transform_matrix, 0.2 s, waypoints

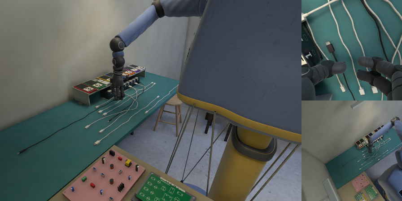R 682 -105 59, 11 4 -99, -89 44 -8, 20, tips 0 -22 159, 15 21 160, -15 21 160. Base. Camera -7 686 629, 40 -77 -49, -87 -49 5
matrix: -0.436 -0.893 0.110 0.682 -0.896 0.443 0.041 -0.105 -0.086 -0.081 -0.993 0.059; gripper: 0.020; thumb: 0.000 -0.022 0.159; index: 0.015 0.021 0.160; middle: -0.015 0.021 0.160
base: 0.000 0.000 0.000

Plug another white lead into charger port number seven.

matrix: -0.247 -0.961 0.122 0.675 -0.963 0.257 0.084 -0.054 -0.112 -0.097 -0.989 0.049
